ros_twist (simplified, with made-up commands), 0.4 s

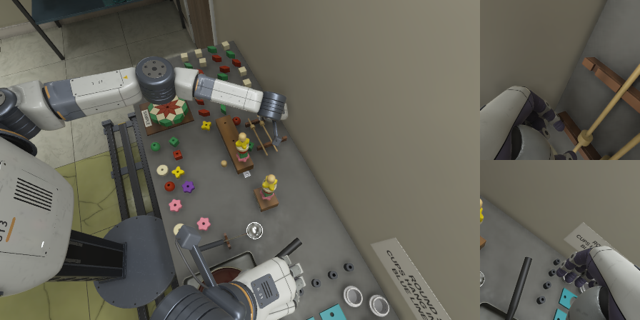R 575 -199 278, 0 0 -100, 98 20 0, 70, tips 15 5 124, 21 89 126, 4 90 126, -12 90 121, -28 92 108. L 721 322 54, -37 49 -79, -93 -20 31, 16, tips 15 -25 125, 15 -69 126, 7 -43 74, -10 -40 66, -22 -39 60. Camera 536 -194 773, 7 44 -89, 98 -18 -1

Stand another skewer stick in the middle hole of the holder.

right_twist: {linear: {x: 0.000, y: 0.000, z: 0.000}, angular: {x: 0.00, y: 0.00, z: 0.00}}
right_gripper: {position: 0.070}
right_thumb: {thumb_x: 0.000, thumb_y: 0.000, thumb_z: 0.000}
right_index: {index_x: 0.000, index_y: 0.000, index_z: 0.000}
right_middle: {middle_x: 0.000, middle_y: 0.000, middle_z: 0.000}
right_ring: {ring_x: 0.000, ring_y: 0.000, ring_z: 0.000}
right_little: {little_x: 0.000, little_y: 0.000, little_z: 0.000}
left_twist: {linear: {x: -0.017, y: -0.004, z: -0.055}, angular: {x: 0.00, y: 0.00, z: 0.00}}
left_gripper: {position: 0.016}
left_thumb: {thumb_x: 0.000, thumb_y: 0.000, thumb_z: 0.000}
left_index: {index_x: 0.000, index_y: 0.000, index_z: 0.000}
left_middle: {middle_x: 0.000, middle_y: 0.000, middle_z: 0.000}
left_ring: {ring_x: 0.000, ring_y: 0.000, ring_z: 0.000}
left_little: {little_x: 0.000, little_y: 0.000, little_z: 0.000}
